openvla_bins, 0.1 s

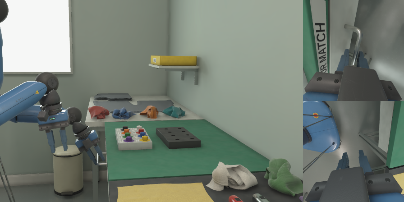R -315 159 1036, 13 98 18, 97 -16 16, 30. L -229 255 1319, 45 86 22, -87 48 -9, 25. Base. Camera 1181, 1 -99 -15

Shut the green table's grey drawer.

128 128 128 128 128 128 82 127 125 127 128 128 128 67 128 128 128
